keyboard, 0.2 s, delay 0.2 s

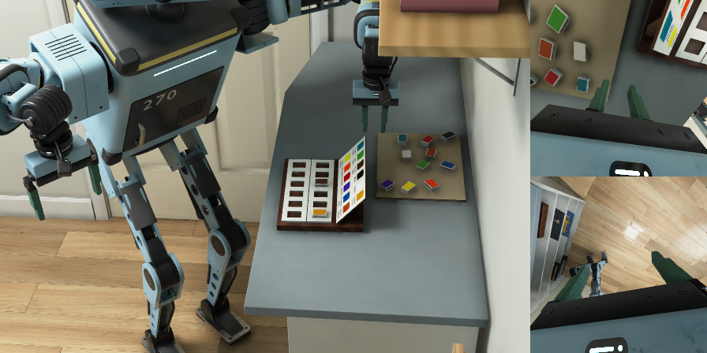R -431 1008 1255, 0 100 0, -81 0 -59, 110. L 212 1208 1749, -2 100 -6, -100 -1 10, 34. Base. Camera 1286, -3 61 79, 100 5 0

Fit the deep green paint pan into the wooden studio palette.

L> d21 f11 w7 i1
